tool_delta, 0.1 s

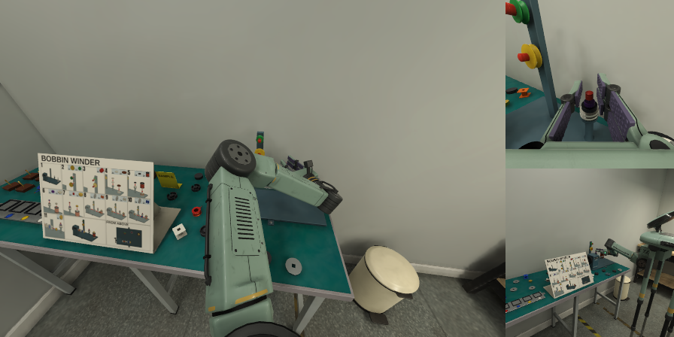R 151 412 619, -40 0 92, 92 0 40, 25. Base. Camera 554, 0 58 81, 100 0 0

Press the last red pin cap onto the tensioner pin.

R522500500502495498500
